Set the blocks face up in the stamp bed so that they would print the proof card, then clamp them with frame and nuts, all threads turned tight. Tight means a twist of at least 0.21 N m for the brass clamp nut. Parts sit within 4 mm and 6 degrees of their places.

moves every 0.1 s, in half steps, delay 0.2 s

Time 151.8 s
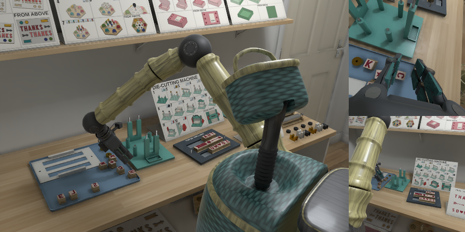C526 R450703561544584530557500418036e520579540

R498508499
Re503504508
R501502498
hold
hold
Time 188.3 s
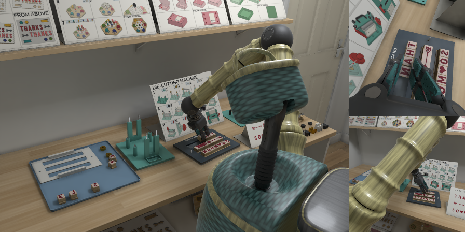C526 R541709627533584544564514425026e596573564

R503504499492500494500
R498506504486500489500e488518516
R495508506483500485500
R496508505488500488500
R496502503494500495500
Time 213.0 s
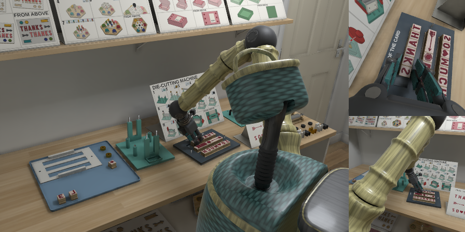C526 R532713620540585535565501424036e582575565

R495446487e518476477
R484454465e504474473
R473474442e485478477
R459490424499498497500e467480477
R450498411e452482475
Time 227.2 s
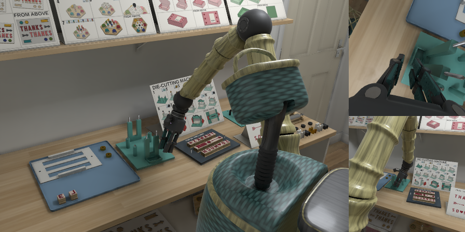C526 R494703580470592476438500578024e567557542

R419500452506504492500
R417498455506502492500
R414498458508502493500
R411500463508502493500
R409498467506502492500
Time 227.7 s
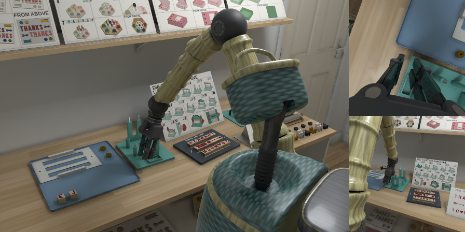C526 R471703566478596482440501580024e542555525

R409500471506502492500
R406500474506502492500
R405500480506502492500
R403500484506502492500e430540457
R400500487506504492500e447540485
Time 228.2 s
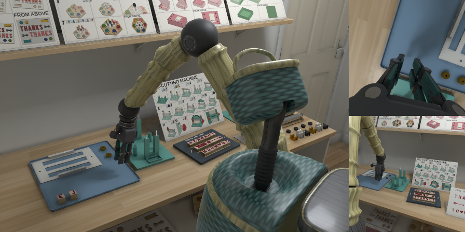C526 R446702557486598489442501581024e518561507

R399500493507504495500e460540514
R397500497507502495500e463546531
R397500501506502492500e461554534
R398502504506502492500e455562534
R403508506505502494500e453566528
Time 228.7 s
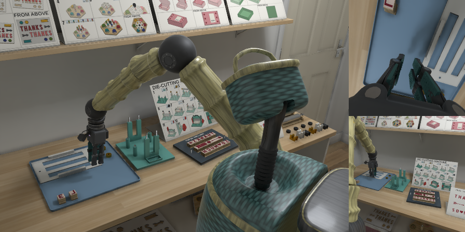C526 R419702554494600495444501583024e503573504

R425516508504502495500e461562525
R446524507e472554526
R471528506502500501500e482536518
R490528502502500501500e489520508
R498518499e496510505
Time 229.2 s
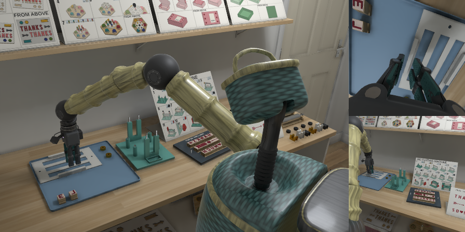C526 R396706556500600499445501584024e491590512

R500508500
hold
hold
hold
hold
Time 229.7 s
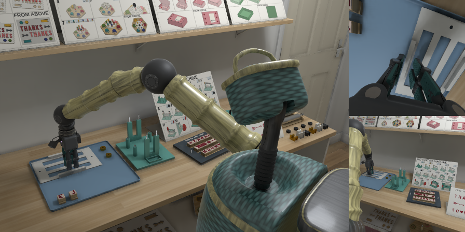C526 R394710556500600499445501584024e490593514

hold
R499506497
R499514497
R498522499
R500522500
R500520500
R501514498
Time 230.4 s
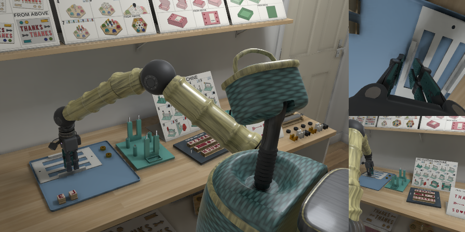C526 R394713556500600500445500584024e489595514

hold
R500502500
R500500500500500500476
hold
hold
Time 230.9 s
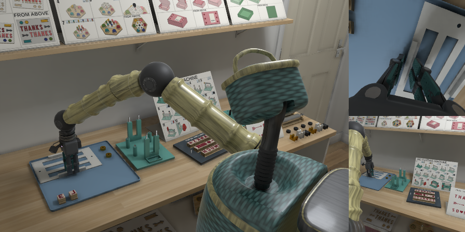C526 R394716556500600499445500584024e488596514

hold
hold
hold
R500488500
R500476500
R500454500
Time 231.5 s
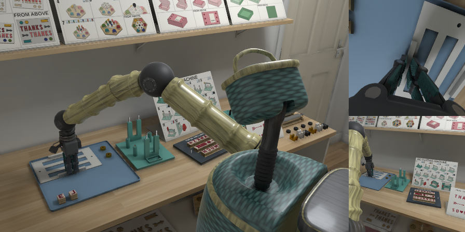C526 R394716556500600499445501584012e488596514

R500436500
R500426500
R500426500
R504426500
R512426503e527462495
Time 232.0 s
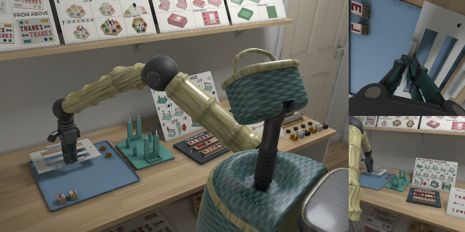C526 R394701556500600499445501584012e491590512

R531426509e538452500
R552426516e551440500
R574424521502498501500
R591426524
R599434526500498500500
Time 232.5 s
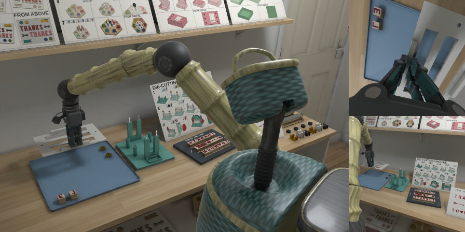C526 R403682559500600499445500584012e501578511

R602446527
R601468529499498497500e575448510
R600486527501496498500e571458514
R600498527
R602498528500498500500
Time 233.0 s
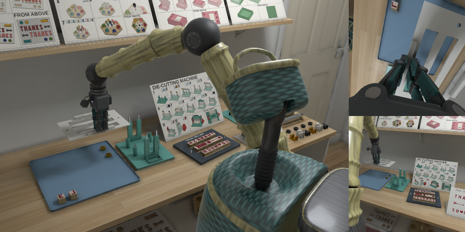C526 R430668566500600499443500582012e522560512

R602498528
R600498528501498498500e567472513
R600498528e569474514
R602498527501498498500
R602498527500498500500
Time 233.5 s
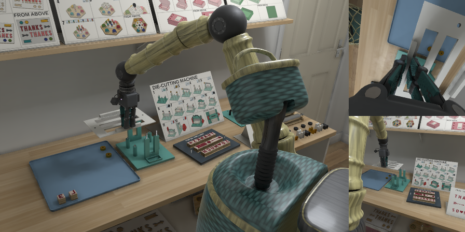C526 R458668574500600499442500581012e542550515

R600498528500498500500
R600498528501498498500e570484507
R600498527501498498500e573486506
R600498527e573488506
R602498527502498501500
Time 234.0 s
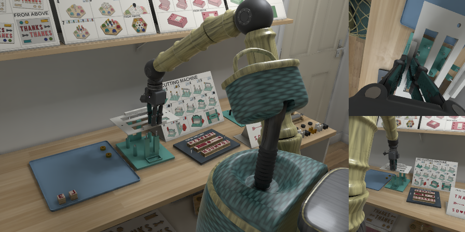C526 R485668582500600499440501580012e561545518

R601498529
R600500528501498498500
R600510527501496498500e565500509
R600524528e565504516
R601542529e556508523
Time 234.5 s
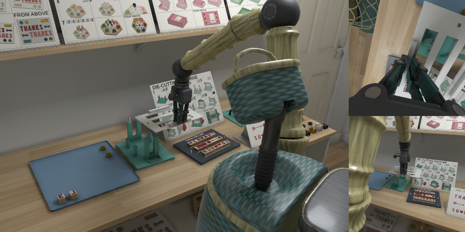C526 R513669589500600499438501579012e581542520

R600554528501498498500e548512525
R598560528e544516528
R599562526503498499500e543518530
R596560527e542520532
R590560526502498501500
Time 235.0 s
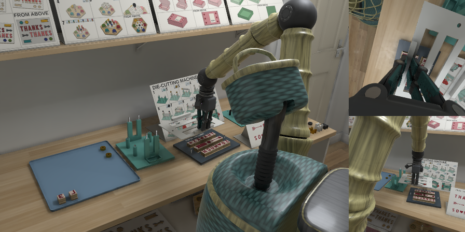C526 R541683597500600499437501577012e598545527

R570562521
R549560513501498498500
R528556507
R510548503e485518531
R502532501e490514520
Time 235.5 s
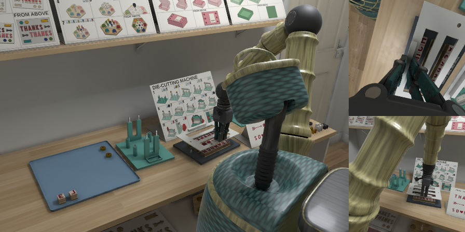C526 R561700602500600499435501576012e607551537

R500516500e496506509
hold
hold
hold
hold
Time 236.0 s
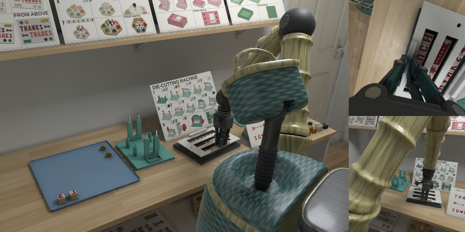C526 R561706603501600499435501576012e604555542

hold
R498500499502502501500
R498506499
R498508499
R498506499
R498504499
R500506500
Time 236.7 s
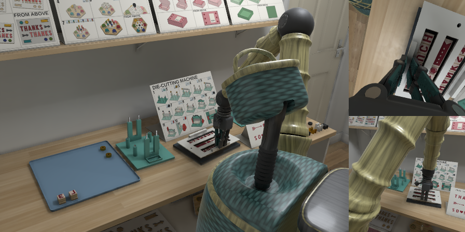C526 R561708603500600499436501577012e603555542

R500506500
R500506500
R499506497
R499504497
R498504499500500500500
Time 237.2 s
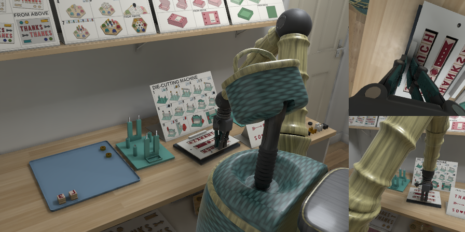C526 R561710603500600499436501577012e602556544

R497504501496500498500
R497504501495500496500
hold
hold
hold
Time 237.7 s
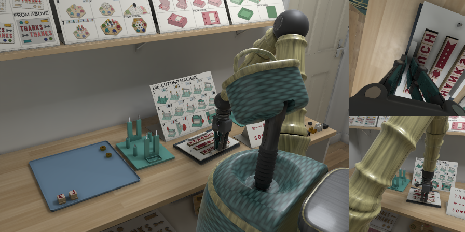C526 R561712603502600497436504577012e600557546

hold
hold
hold
hold
hold
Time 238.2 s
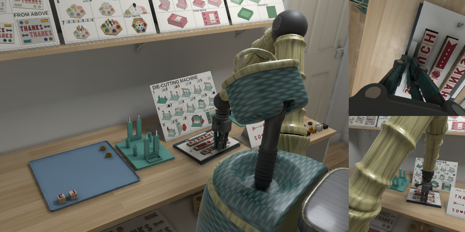C526 R561712603503600497436504577012e599557546

R500500500500500500510
R500500500499500502506
hold
hold
hold
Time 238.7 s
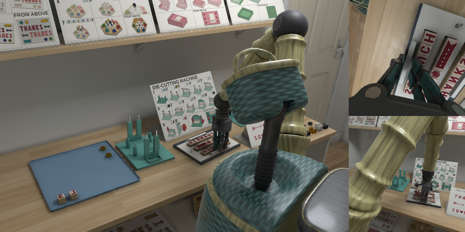C526 R561712603502600496436504577018e600557546

R499496497
hold
hold
hold
R500490500
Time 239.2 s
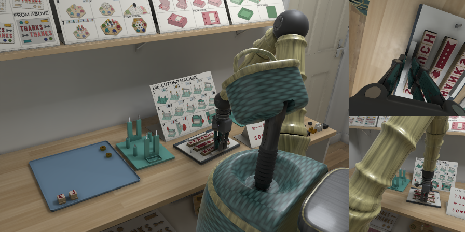C526 R561711603502600497436504577018e600557546

R500478500
R500458500
R498442499
R494436499501498498500e519476460
R488440503501496498518
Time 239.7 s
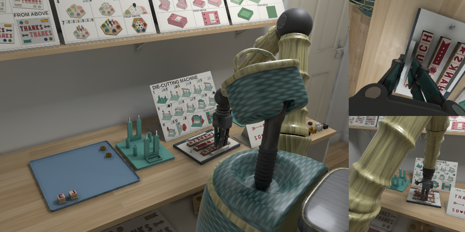C526 R561705603502600497436504577018e602555543

R469460509500490500500
R447482512500482500500
R423496516500472500500
R406500519500466500500e467522540
R398500517499464502500
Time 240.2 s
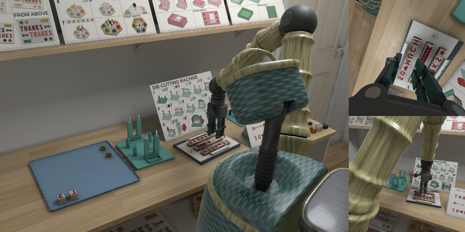C526 R552694605503600497428504569036e603552537

R396500516501464503500
R396500512501464503500
R394500508501464503500e454528535
R395500507501464503500e455528534
R395500505501464503500e451528532
